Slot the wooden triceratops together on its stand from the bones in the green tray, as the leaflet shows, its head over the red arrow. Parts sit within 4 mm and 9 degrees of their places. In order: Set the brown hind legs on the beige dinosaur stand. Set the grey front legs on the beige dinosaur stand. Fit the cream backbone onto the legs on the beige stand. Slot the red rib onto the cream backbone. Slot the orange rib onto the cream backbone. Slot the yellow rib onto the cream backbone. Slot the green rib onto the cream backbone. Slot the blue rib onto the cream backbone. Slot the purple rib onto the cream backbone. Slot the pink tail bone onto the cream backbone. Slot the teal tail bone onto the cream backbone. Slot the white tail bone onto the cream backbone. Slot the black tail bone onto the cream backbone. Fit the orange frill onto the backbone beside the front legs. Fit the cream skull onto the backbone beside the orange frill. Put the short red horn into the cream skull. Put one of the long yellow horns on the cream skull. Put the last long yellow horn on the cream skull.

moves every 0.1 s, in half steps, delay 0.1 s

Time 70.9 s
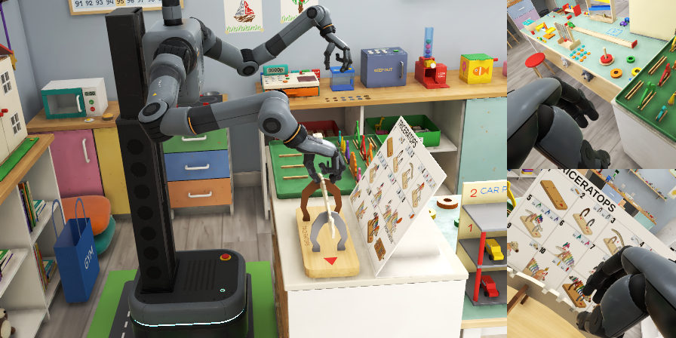C524 R536655580512599505599488504021t517528623i525566625m506565625r487541566e429623614 L573640807478595476408488537042t517483624i526424625m506424624r487460566e485636831

hold
Rt500496501i501506501m500497498
Rt500484503i502519503m500485486
Rt500471501i503531501m500479469
Rt500468499i503531498m500483457
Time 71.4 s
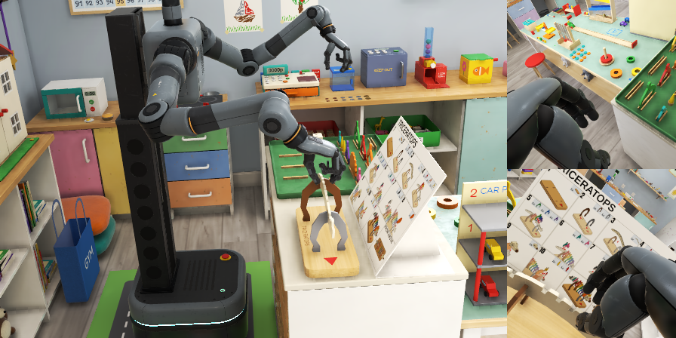C524 R537655580512599505599488504031t517519625i526578627m506555617r487541566e429623614 L573640807478595476408488537042t517483624i526424625m506424624r487460566e485636831

Rt500473496i502522496m500493468
Rm500499484
Rm500500495
Rm500500496
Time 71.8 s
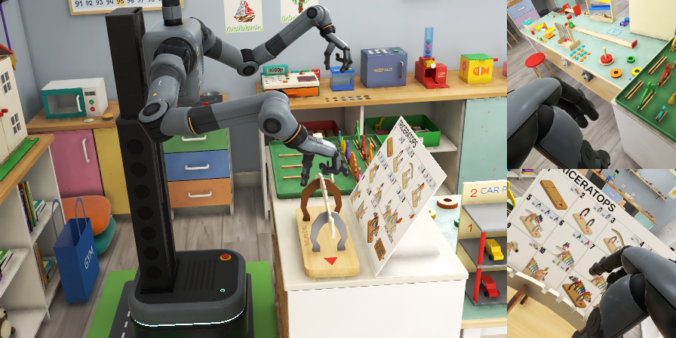C524 R537655580512599505599488504068t517489623i529604624m506543579r487541566e429623614 L573640807478595476408488537042t517483624i526424625m506424624r487460566e485636831

R500498500t500502501i500497501
R502480507498500499500t500508502i499491501
R507464519498496499500t500511502i499488501
R518472550497488497500t500511501i499488500e501488496
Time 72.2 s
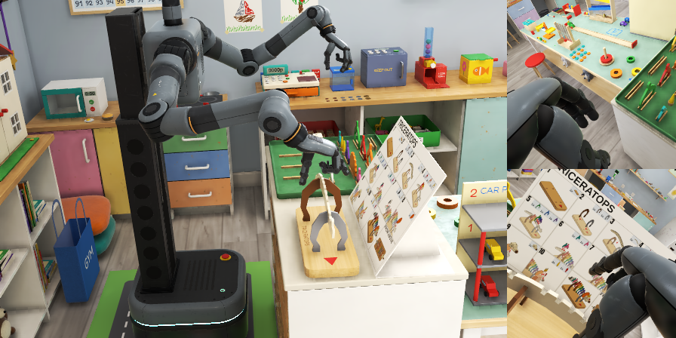C524 R537652581512599505599488504063t517492623i528598626m506543575r487541566e428622614 L573640806478595476408488537042t517483624i526424625m506424624r487460566e485636831

R529492580495480496500t500512500i499490500e501496498
R533510594495478496500t500510500i499489500
R536518597495478496500t500511500i499489500
R536520597497476495500t500511500i499490500
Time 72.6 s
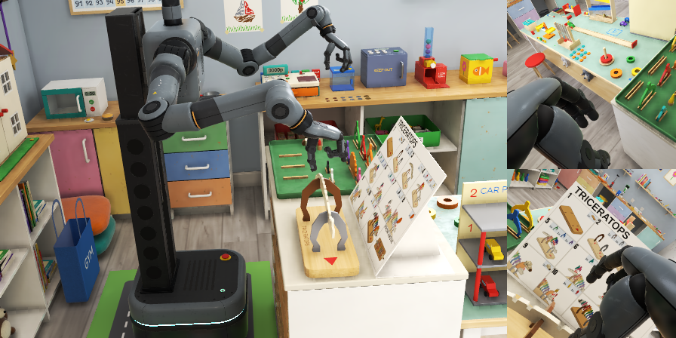C524 R543650598514599503597486518042t517505624i527584625m506543575r487541566e429623614 L573640807478595476408488537042t517483624i526424625m506424624r487460566e485636831

R534518595497476495500t500510500i500496500
R533518597497476495500t500509500i500495500
R535518598497476495500t500499500i500495499
R536518597497476495500t501508499i499485497m500500498r500500498
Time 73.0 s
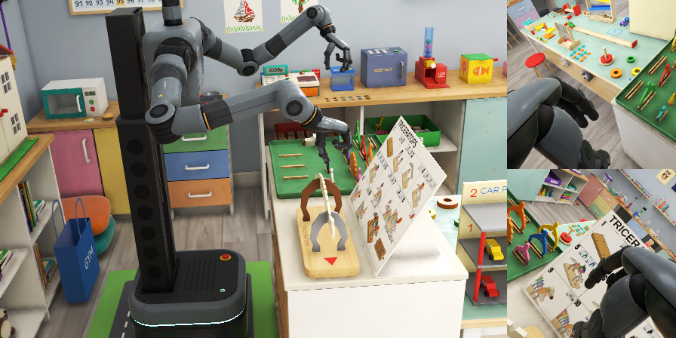C524 R551654618517598503592483536027t517517624i526576625m506543575r487541566e434626615 L573640807478595476408488537042t517483624i526424625m506424624r487460566e485636831

R534520595497478495500t500500499i500498500m500501500r500500501
R534520595497478495500t500506499i500496500r500499500
R536518597497476495500t499499500i500506501m500500501r500500501
R534518595495476496500
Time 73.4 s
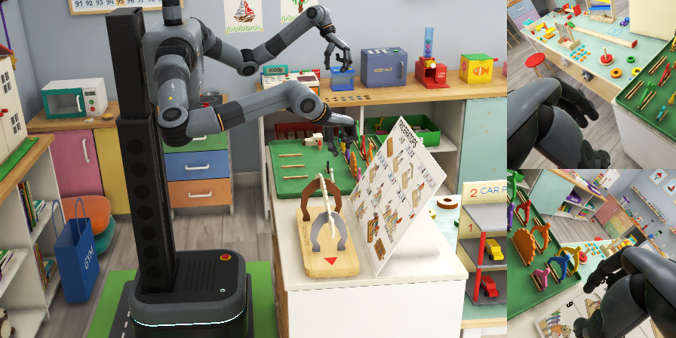C524 R557657637520598503585482550021t517519623i526570625m506544575r487540566e440628616 L573640807478595476408488537042t517483624i526424625m506424624r487460566e485636831

R534518595497476495500
R534518595495478493500
R534518595497478495500
R534518595497476495500
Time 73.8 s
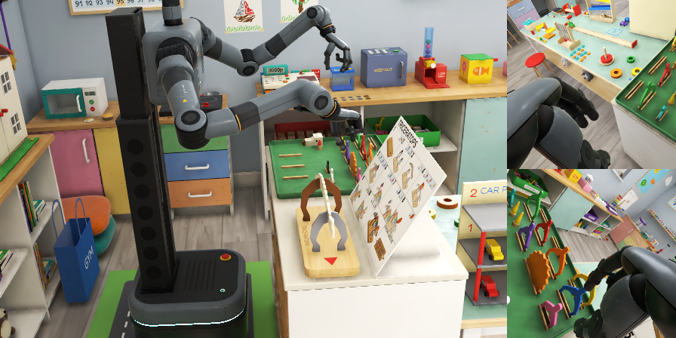C524 R566661660523597503573481566023t517519623i526573625m506544575r487540567e454633622 L573640807478595476408488537042t517483624i526424625m506424624r487460566e485636831

R536518597497476495500
R534518595497478495500
R534518595495478493500
R534518595495476493500
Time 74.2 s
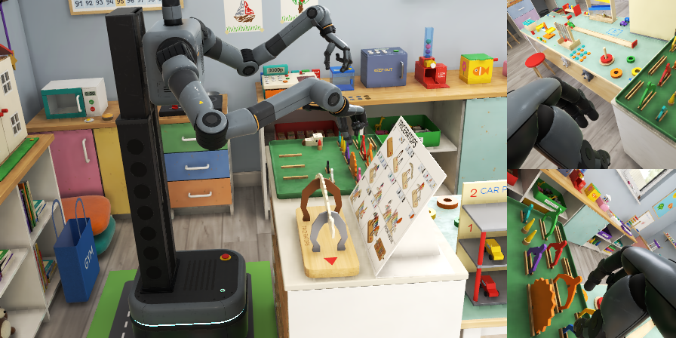C524 R573665681525597505559481578023t517519623i526573625m506544575r487540567e467636630 L573640807478595476408488537042t517483624i526424625m506424624r487460566e485636831

R534518595497476495500
R534518595497478495500
R534518595497478495500
R534518592497478495500
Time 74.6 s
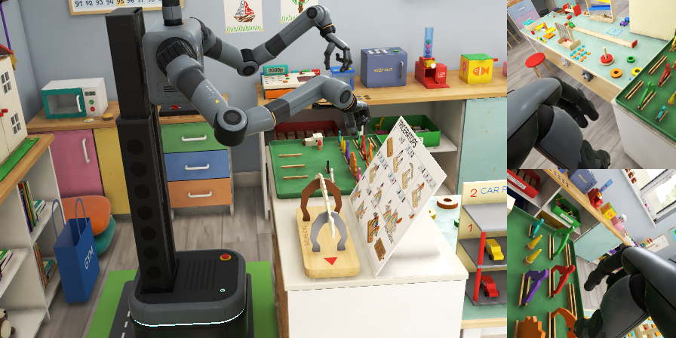C524 R580668699528596506546481587023t517519623i526573625m506544575r487540567e477638639 L573640807478595476408488537042t517483624i526424625m506424624r487460566e485636831

R531516587497480495500
R525514572495482496500
R518510552497486497500
R511506528
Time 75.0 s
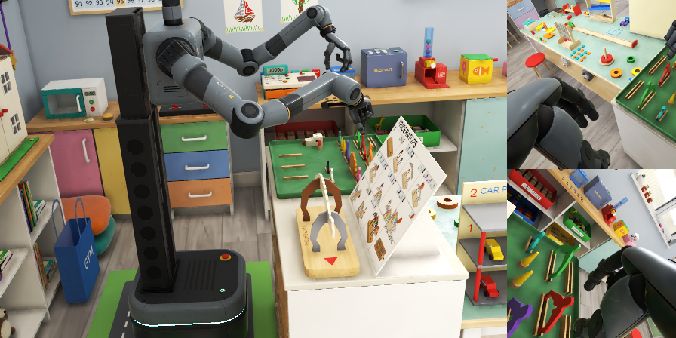C524 R587671719529595507530483594023t517519623i526573625m506544575r487540567e489636653 L573640807478595476408488537042t517483624i526424625m506424624r487460566e485636831

hold
hold
hold
hold
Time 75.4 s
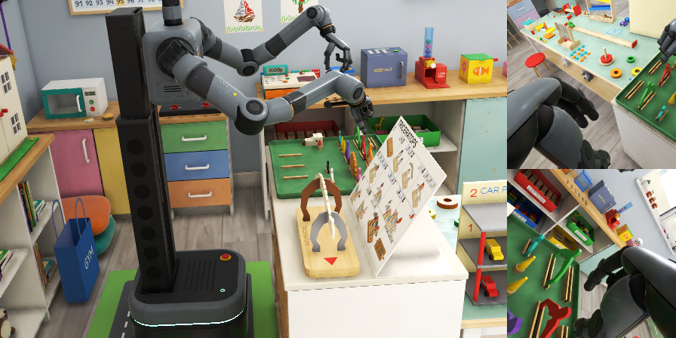C524 R588672722530595508528483594023t517519623i526573625m506544575r487540567e490636654 L573640807478595476408488537042t517483624i526424625m506424624r487460566e485636831

hold
R500518500t500505500i499496500
R498536499
R498542499t500505500
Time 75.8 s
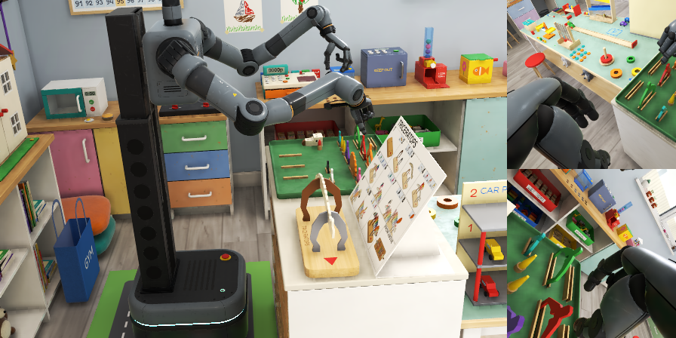C524 R588675721530595508528483594019t517522623i526570625m506544575r487540567e489637655 L573640807478595476408488537042t517483624i526424625m506424624r487460566e485636831

R500536500t500504500i499496500
R500528500t500504500i499496500
R499522502
Rt500504500i499496500
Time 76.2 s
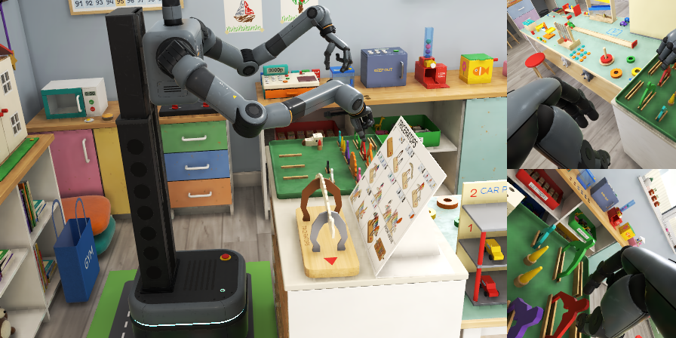C524 R588681721530595508528483594013t517526623i525567625m506544575r487540567e489639656 L573640807478595476408488537042t517483624i526424625m506424624r487460566e485636831

R500506500i500496500
Rt500503500i500496500
Rt500504500i499496500
Rt500504500i500496500
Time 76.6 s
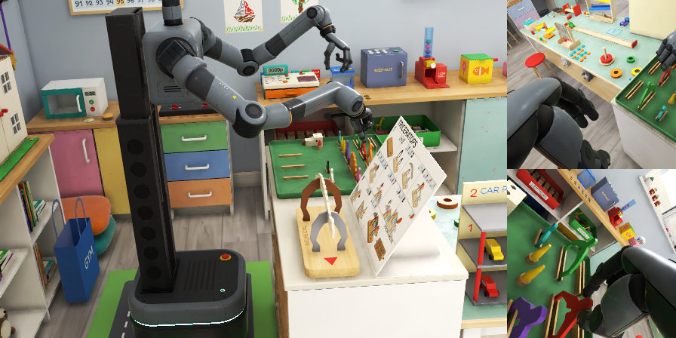C524 R588682722530595508528483594007t517529623i525562625m506544575r487540567e489639656 L573640807478595476408488537042t517483624i526424625m506424624r487460566e485636831

R500498500t500504500i500495500
R500488500t500504500i500495500
R500476500t500501499i500498499
R498464499t501505498i500495498m500500498r500500499
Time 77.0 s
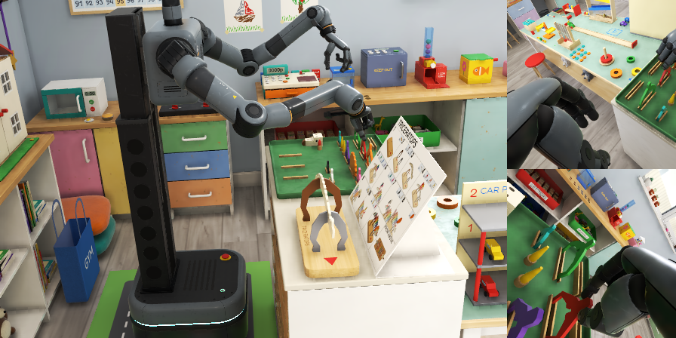C524 R588679722530595508528483594003t516532624i525559625m506544575r487540567e489638655 L573640807478595476408488537042t517483624i526424625m506424624r487460566e485636831

R498456499t501509497i499492496m500500497r500500497
R500458500t501510497i499491496
R502464501i499491497m500500497r500500497
R500480500m500500497r500500497
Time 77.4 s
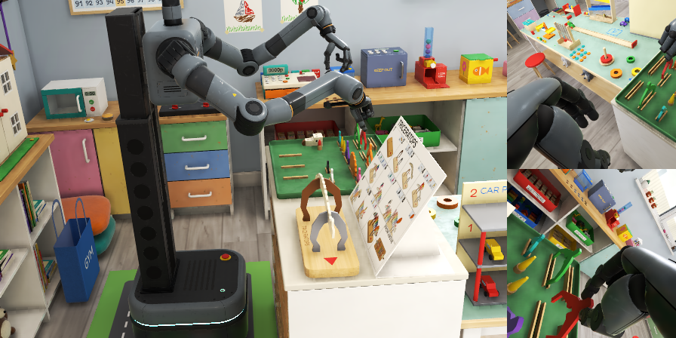C524 R588670722530595508528483594001t515533623i524557624m506544572r487541564e490636654 L573640807478595476408488537042t517483624i526424625m506424624r487460566e485636831

Rt503509498m500500497
Rm500500497r500500497
hold
R501500498m500500497r500500497
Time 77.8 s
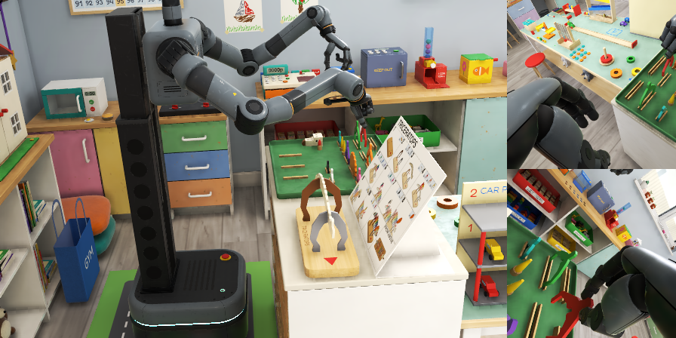C524 R587669721530595508528483594001t516533623i524558625m506544568r487541561e490636654 L573640807478595476408488537042t517483624i526424625m506424624r487460566e485636831

R500480494500502500500
R493458484501506498500m500500497r500501498
R480454456501516498500
R467462427500528500500
